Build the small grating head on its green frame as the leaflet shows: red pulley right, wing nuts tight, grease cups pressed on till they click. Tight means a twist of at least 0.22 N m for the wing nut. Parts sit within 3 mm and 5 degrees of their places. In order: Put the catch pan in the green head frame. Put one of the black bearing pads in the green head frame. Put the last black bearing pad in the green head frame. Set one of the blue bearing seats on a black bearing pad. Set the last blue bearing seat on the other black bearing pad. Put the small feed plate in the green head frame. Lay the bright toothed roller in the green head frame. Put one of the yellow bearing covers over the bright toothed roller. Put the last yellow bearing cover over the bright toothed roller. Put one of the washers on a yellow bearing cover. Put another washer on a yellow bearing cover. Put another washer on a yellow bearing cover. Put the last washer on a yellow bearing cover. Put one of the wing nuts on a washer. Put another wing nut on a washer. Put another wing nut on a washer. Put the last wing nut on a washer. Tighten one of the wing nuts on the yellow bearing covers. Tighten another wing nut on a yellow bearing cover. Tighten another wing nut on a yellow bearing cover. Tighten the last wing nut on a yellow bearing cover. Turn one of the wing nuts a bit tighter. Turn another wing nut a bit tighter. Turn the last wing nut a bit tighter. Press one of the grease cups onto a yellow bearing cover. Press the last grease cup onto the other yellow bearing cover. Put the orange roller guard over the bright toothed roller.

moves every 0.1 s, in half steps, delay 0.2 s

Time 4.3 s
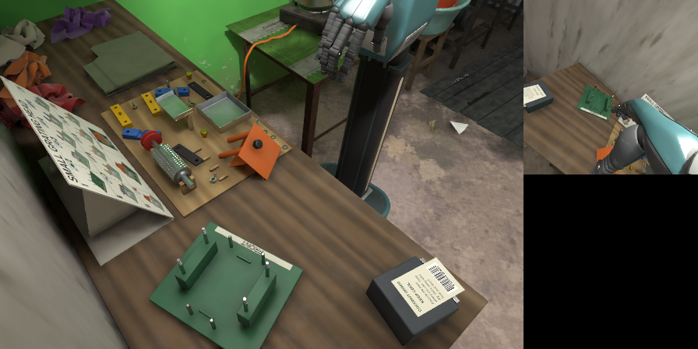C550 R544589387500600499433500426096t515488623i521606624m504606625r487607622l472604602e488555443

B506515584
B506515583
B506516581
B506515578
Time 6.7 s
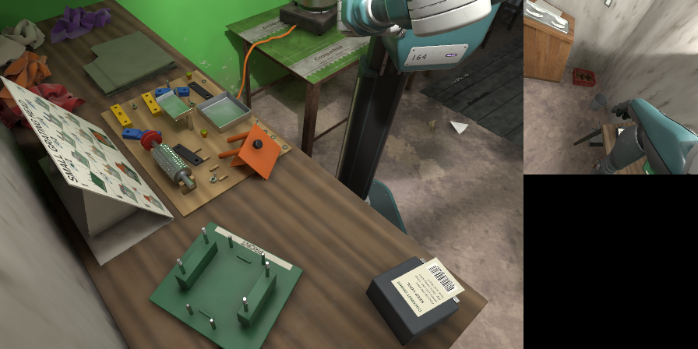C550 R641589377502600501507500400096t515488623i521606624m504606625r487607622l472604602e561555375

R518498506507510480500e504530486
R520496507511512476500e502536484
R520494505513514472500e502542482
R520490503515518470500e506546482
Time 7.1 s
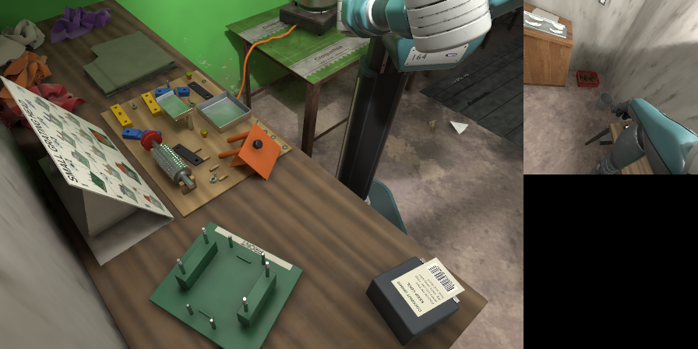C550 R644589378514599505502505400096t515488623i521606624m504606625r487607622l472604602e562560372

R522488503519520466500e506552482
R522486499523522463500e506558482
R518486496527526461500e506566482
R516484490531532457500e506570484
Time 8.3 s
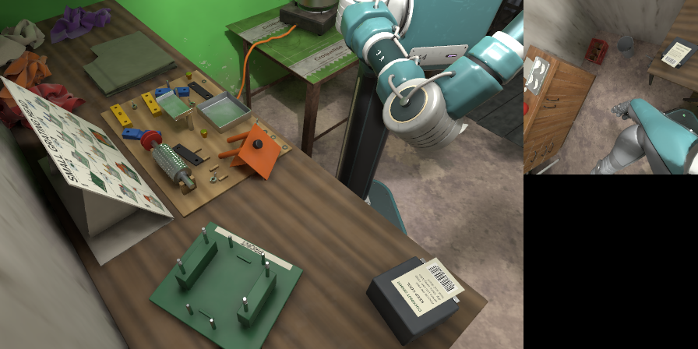C550 R653577368592536514477580444096t515488623i521606624m504606625r487607622l472604602e565602364

R436478506577526468500
R427474524579516474500
R417470540577506478500
R407468552576498482500
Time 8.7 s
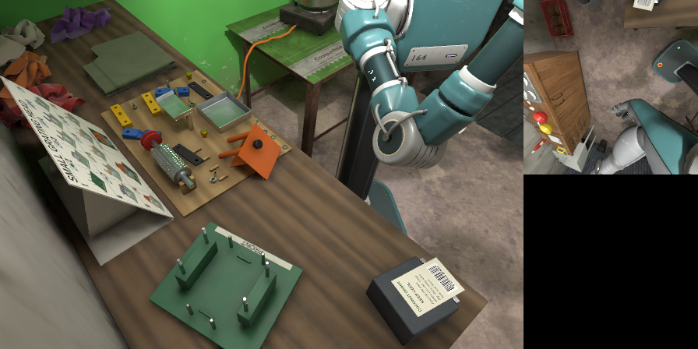C550 R641572364600505500495600501096t515488623i521606624m504606625r487607622l472604602e564617367

R396472563572490488500
R386476571566484494500e482524506
R380484575558480499500e486522508
R376492577552476505500e486518506
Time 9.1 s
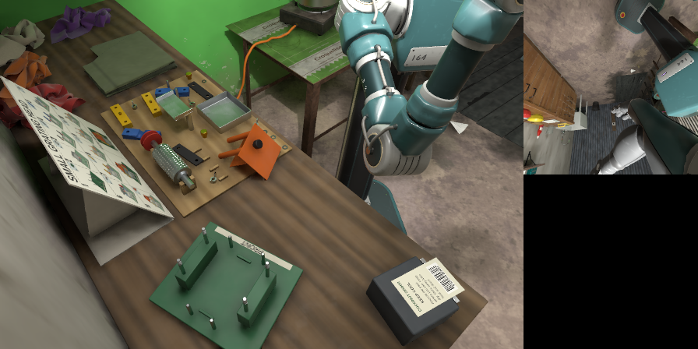C550 R621565374600492498508583555096t515488623i521606624m504606625r487607622l472604602e560624368

R372502579542474509500e482518506
R370512581530472511500e480512505
R370518585516472512500e478504501
R374522587500470510500e478492497
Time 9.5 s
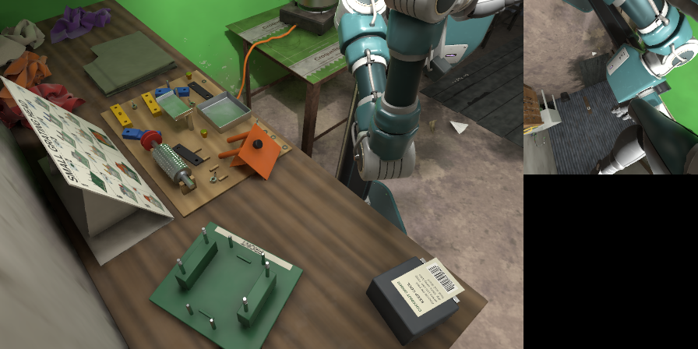C550 R593563390599493510496555583096t515488623i521606624m504606625r487607622l472604602e556629370

R380522589480468507500e474474491
R386522591460464501500e470456485
R392524591442460493500
R398524591428454488500e460418481
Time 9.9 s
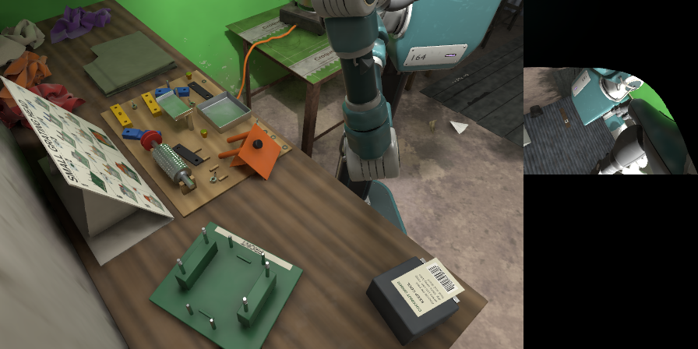C550 R565568408595499530475553581096t515488623i521606624m504606625r487607622l472604602e551627369

R402526589418446484500e456406483
R406528584412440484500e452392489
R406534576414436486500e452386499
R406538570418434488500e446392509
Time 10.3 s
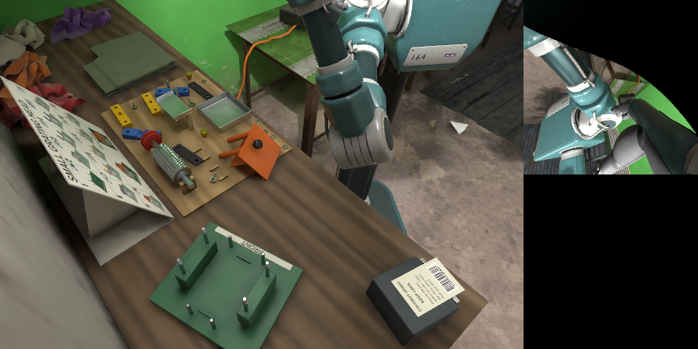C550 R541574428582513555463585536096t515488623i521606624m504606625r487607622l472604602e542611366

R408542566424434490500e438400520
R408548564430436490500e435404530
R410556562436438490500e433412538
R415564556440440492500e431428544
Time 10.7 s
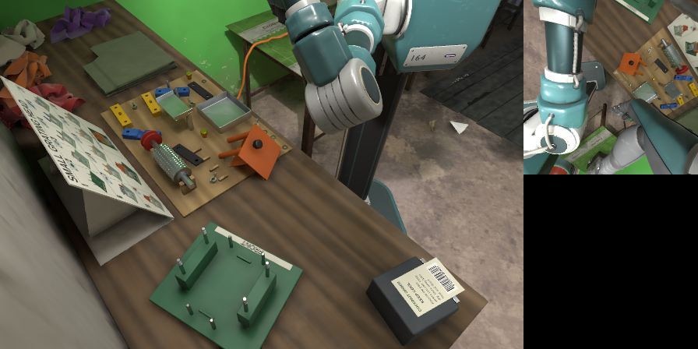C550 R520584443556544570473590466096t515488623i521606624m504606625r487607622l472604602e530589367

R425570550444442491500e433436550
R433574544450446493500e437448552
R441578536452450495500e439458552
R449580525454454499500e443468551
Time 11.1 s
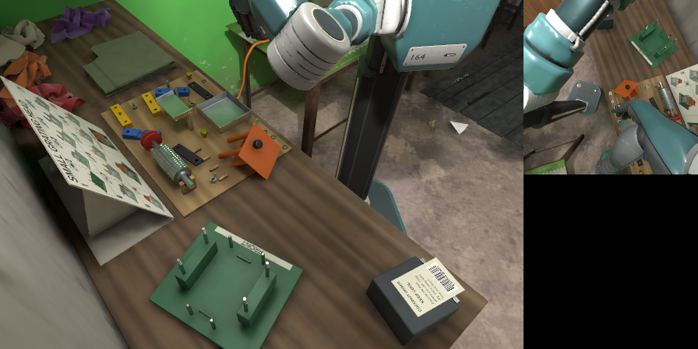C550 R500599454532570563504566425096t515488623i521606624m504606625r487607622l472604602e516573376

R456580515456458501500e449474551
R464578507458460501500e453482549
R472576501460466503500e457486545
R476570495464470505500e461490543
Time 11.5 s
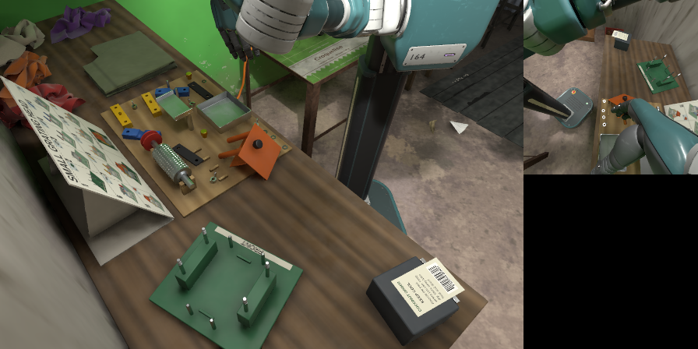C550 R488617459516588544534537413096t515488623i521606624m504606625r487607622l472604602e504565387

R482562490466474507500e467494539
R486556488470478507500
R488548486474482507500
R492540486478486507500
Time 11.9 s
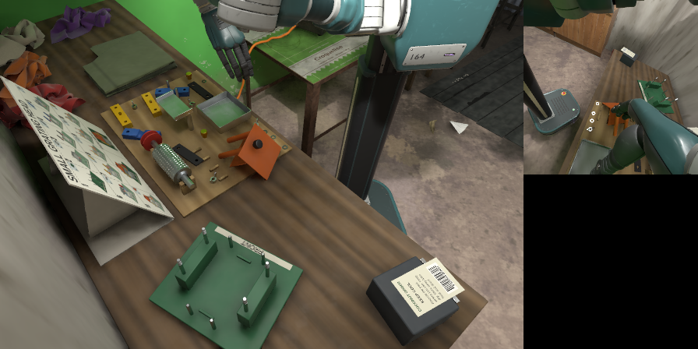C550 R482633456507598521553514416096t515488623i521606624m504606625r487607622l472604602e495563396

R494532488482490504500
R498524490486492504500
R498516494490494504500
R500508496494496502500
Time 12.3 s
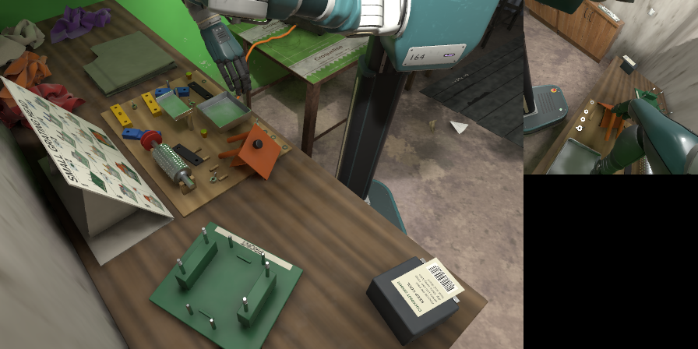C550 R479643453502600504562502421096t515488623i521606624m504606625r487607622l472604602e491562402

hold
hold
hold
hold
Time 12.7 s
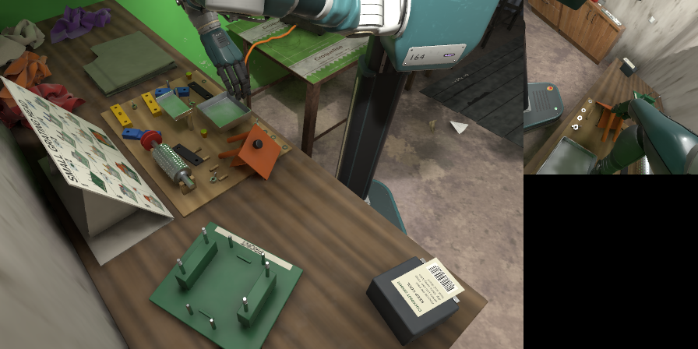C550 R478645451500600500564500423096t515488623i521606624m504606625r487607622l472604602e490562403

hold
R504498504
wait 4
Ri501500500r500489501l500498501
Ri502500500m501500500r500458494l502476507
Rm502500500r502436467l506446496
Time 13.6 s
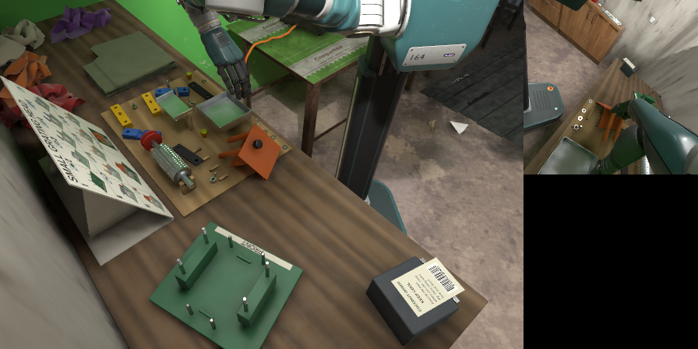C550 R479645452500600500564500423096t515488623i521606624m504606625r487607622l472604602e490562403

Ri502500500r503447447l507438468
Rr502475453l504460454
Rr501496475l502487464
hold
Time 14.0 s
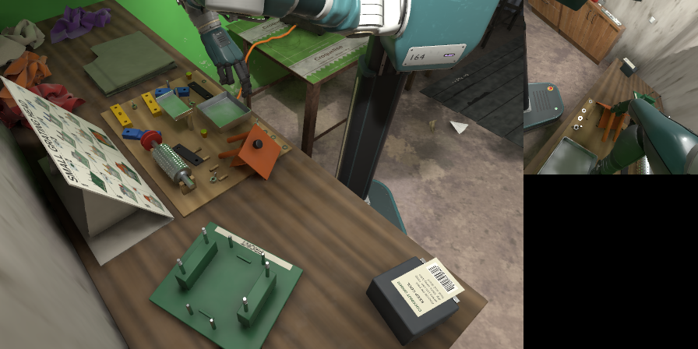C550 R479645452500600500564500423096t515488623i523605624m506606625r490540582l478542588e490562403

Ri500498501r500500497l501501494
R504504502t500506501i500491501m500494500
R502510504t500511501i500486501m500488500
R502516504t500511501i500488500m500488500
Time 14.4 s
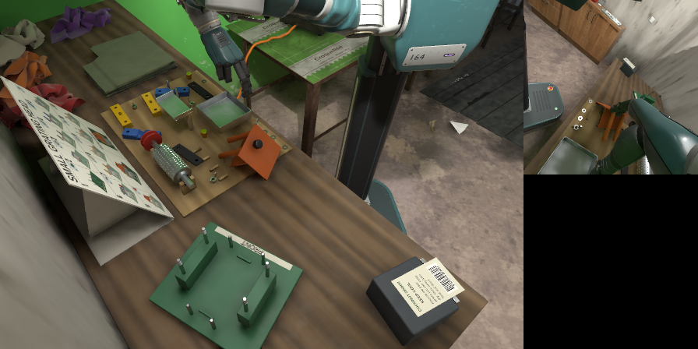C550 R479645452500600500564500423096t515488623i524605625m506606625r490540567l479539562e490562403

R502516504t500512500i500490499m500488500
R502516504t500513500i500489500m500488500
R502516504t500513500i500488500m500488500
R502518504t500513500i500487500m500488500
